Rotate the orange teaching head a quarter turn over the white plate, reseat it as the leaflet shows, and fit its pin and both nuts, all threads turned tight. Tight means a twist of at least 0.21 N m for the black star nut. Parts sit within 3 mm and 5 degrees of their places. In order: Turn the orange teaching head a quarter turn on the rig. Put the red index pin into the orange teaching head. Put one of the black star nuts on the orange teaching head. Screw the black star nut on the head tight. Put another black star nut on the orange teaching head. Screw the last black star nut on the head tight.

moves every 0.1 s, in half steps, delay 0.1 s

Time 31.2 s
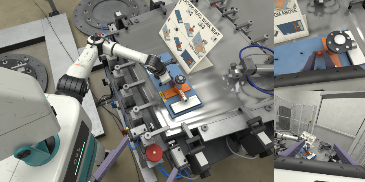C558 R509614276557507582582487444128e477669175 L551721400549586514529499404032e448662417

L463478519488464520500
L460488525485454525500
L460494527481448526500
L455498532478442526500e531400501
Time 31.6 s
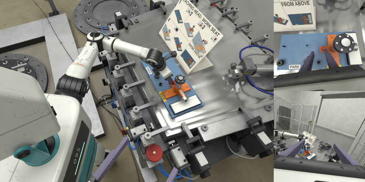C558 R508614276557507582582487444128e477669175 L543717403534593517551497414046e451655418

L455502532475438526500e528398498
L458504532475438523500
L461508526475444521500
L468510525481456515500
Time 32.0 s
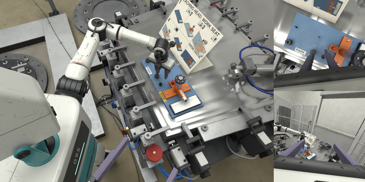C558 R508614275557507582582487444128e477669175 L534717409509599509584498446046e456638418

L474512519487470510500
L483510511
L493504504499496501500
hold
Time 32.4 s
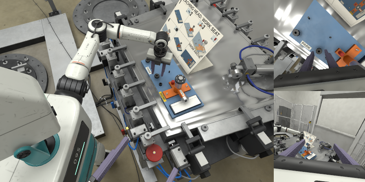C558 R508614276557507582582487444128e477669175 L529719414500600500595500468046e455641419

L500500500
hold
hold
L500518500
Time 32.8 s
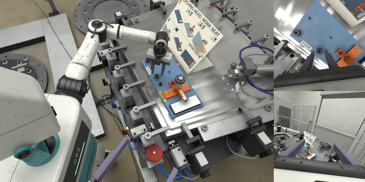C558 R508614276557507582582487444128e477669175 L529719414500600500595500468046e455641419

L500536500
L500538500
L501530499
L501516499
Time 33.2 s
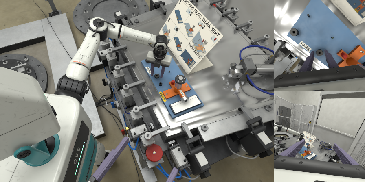C558 R509614276557507582582487444128e477669175 L529725414499600500595501468046e456638418

hold
hold
L500500500500500500460
L500500500500500500460
L500500500500500500460
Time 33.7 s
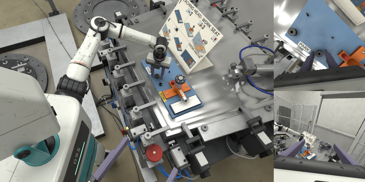C558 R508614276557507582582487444128e477669175 L529727414500600500595500468046e457636418

hold
L500500500500500500469
hold
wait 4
L500490500
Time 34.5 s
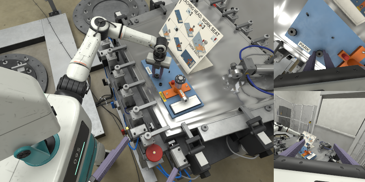C558 R508614276557507582582487444128e477669175 L529727414500600500595500468030e457636418

L500480500
L500474500
L499474496500496500500
L505476473500472500500
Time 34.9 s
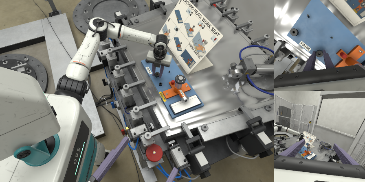C558 R508614276557507582582487444128e477669175 L529722413500600500595500469030e456638418

L512480449500444500500
L520486434500434500500
L523492426500436500500
L526498426499444499500
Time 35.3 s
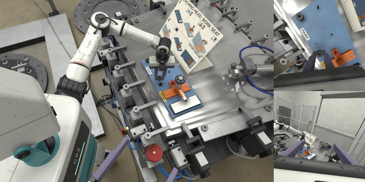C558 R508614276557507582582487444128e477669175 L532719402500600501600500508030e460630416

L530500427497454497500
L530502433499466499500
L527502441500478497500
L522504454500486497500e530490479
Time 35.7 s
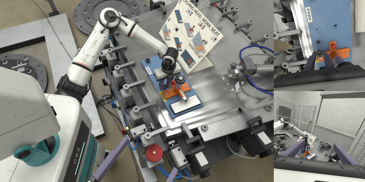C558 R508614276557507582582487444128e477669175 L538719387500600501592499538030e472620409

L515504469499490499500
L507504485
hold
L500500500
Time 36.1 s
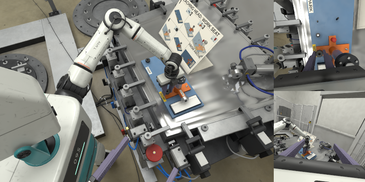C558 R508614276557507582582487444128e477669175 L541720381501600501590499544030e478618405

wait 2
L501502501
L501504501
L501508501
L501510501
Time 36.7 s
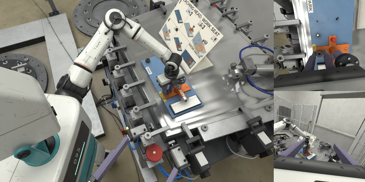C558 R508614276557507582582487444128e477669175 L541720381501600500590499543030e478618405

L500512500
L500512500500508500500
L500508500500546500500
L499504501501588499500
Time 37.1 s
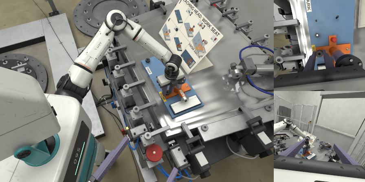C558 R508614276557507582582487444128e477669175 L541722381501600500593499537030e479619405

L499504501503606500500
L500504500503610500500
L500504500503612500500e497518508
L500504500503612500500
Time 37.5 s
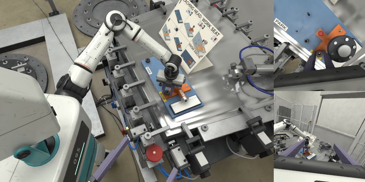C558 R508614276557507582582487444128e477669175 L541723381501600500592499461030e478621406

L499504501501612501500
L500504500501612501500
L500504500504610502500
L500504500504610502500e500510503
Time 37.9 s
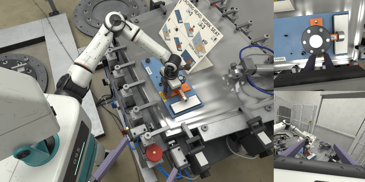C558 R508614276557507582582487444128e477669175 L541723381502600500533499406030e477623407

L500504500504612502500
L500504500503612500500
L500502500503612500500
L500502500504612502500
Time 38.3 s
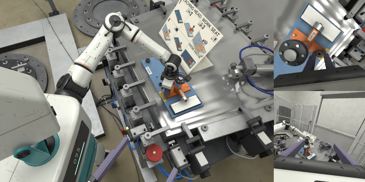C558 R508614276557507582582487444128e477669175 L541723381502600499444500417030e476625408

L500502500504612502500
L500502500503612500500
L500502500503610500500
L500502500503610500500
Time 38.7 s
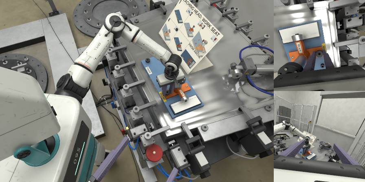C558 R508614276557507582582487444128e477669175 L541723381501600500403501476030e476626408

L500502500503610500500
L500502500503610500500
L500502500503610500500e500490497
L500502500503610500500
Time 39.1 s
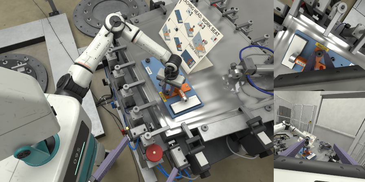C558 R508614276557507582582487444128e477669175 L541723381501600500417501555030e477626408

L500502500503610500500
L500502500503610500500
L500502500504610502500
L499502501504604502500
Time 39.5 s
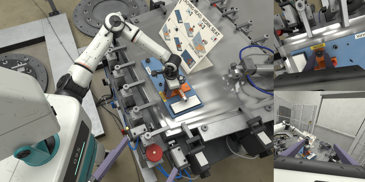C558 R508614276557507582582487444128e477669175 L541723381502600500484501599030e476626408

L499502501503566500500
hold
hold
L500502500503500500500
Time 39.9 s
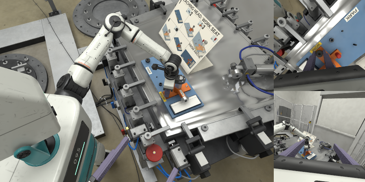C558 R508614276557507582582487444128e477669175 L541723381501600500524500597030e476626408

hold
L500502500503500500510
L499502501503500500505
hold
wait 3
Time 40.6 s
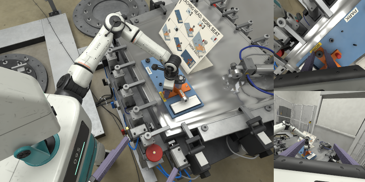C558 R508614276557507582582487444128e477669175 L541723382501600500524499597035e476626408

L501498499500492500500
L501498499500450500500e500502500
L500500500499404499500
L500500500499384499500
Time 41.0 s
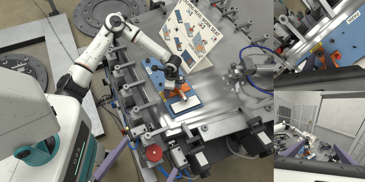C558 R508614276557507582582487444128e477669175 L541723381501600501508499600035e477626408

L500500500499382499500
L501500501499382499500
L500500500499380499500e501496499
L500500500497380497500
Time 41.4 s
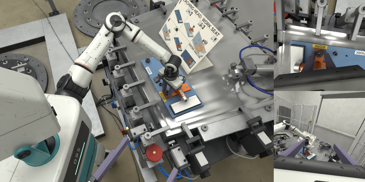C558 R508614276557507582582487444128e477669175 L541723382501600501429500570035e477624407

L500500500497382497500
L500498500497382500500
L500500500497380500500
L500500500499380499500
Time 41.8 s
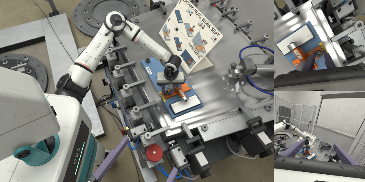C558 R508614276557507582582487444128e477669175 L541723382501600501401501488035e478622406

L500500500499382499500e503490494
L500500500499382499500
L500500500499380499500
L499498499499380499500
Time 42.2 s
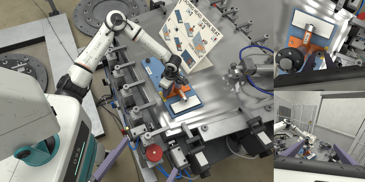C558 R508614276557507582582487444128e477669175 L541723382501600501448501415035e479620405

L500500500499382499500
L500500500499382499500e504484490
L500500500499382499500
L500500500499380499500
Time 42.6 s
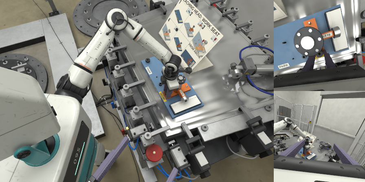C558 R508614276557507582582487444128e477669175 L541723382501600501534500406035e480616402

L500500500499380499500
L500500500499382499500
L500500500497382500500e510478479
L500498500497382500500
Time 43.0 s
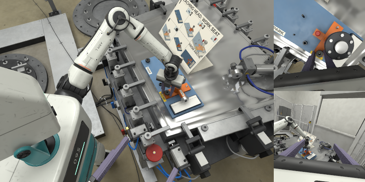C558 R508614276557507582582487444128e477669175 L541723381502600501595499468035e482611398

L500498500500382500500
L499500499500380500500e515476469
L500502500499388499464
L500500500499432499500
